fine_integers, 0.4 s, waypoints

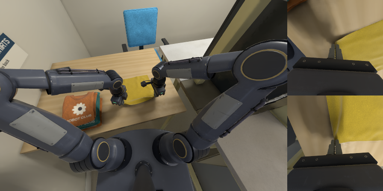R 378 -118 36, 0 0 -100, 97 24 0, 2. L 339 108 35, 0 1 -100, 95 -31 0, 2. Base. Head -5 58. Camera 41 -6 585, 53 -5 -85, -9 -100 0
37773,-11760,3612,-19367,-24732,-70,212,33933,10755,3537,-25411,-18427,-103,215,0,0,0,-858,10130

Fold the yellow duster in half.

35063,-12169,4016,-19342,-24716,-36,0,31295,10257,3986,-25404,-18403,-51,0,1,0,3,-860,10129
